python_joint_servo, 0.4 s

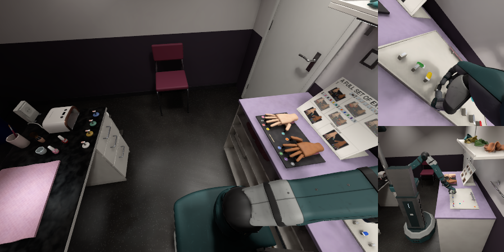R joints 97 47 106 -10 -7, -4 -577 18, -8 0 -100, -3 -100 0, 9, tips 17 29 106, 18 63 108, 6 44 70. Torso joints 656. Base. Head -9 52. Camera 15 162 781, 61 -9 -78, -15 -99 0
arm.servo_j([1.700, 0.815, 1.854, -0.177, -0.128])
arm.gripper.move(0.009)
arm.move_thumb(0.017, 0.029, 0.106)
arm.move_index(0.018, 0.063, 0.108)
arm.move_middle(0.006, 0.044, 0.070)
torso.move(0.656)
base.move(0.000, 0.000, 0.000)
head.move(-0.151, 0.902)

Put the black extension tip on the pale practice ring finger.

arm.servo_j([1.700, 0.799, 1.860, -0.167, -0.128])
arm.gripper.move(0.007)
arm.move_thumb(0.017, 0.030, 0.106)
arm.move_index(0.018, 0.060, 0.107)
arm.move_middle(0.006, 0.044, 0.069)
head.move(-0.148, 0.901)
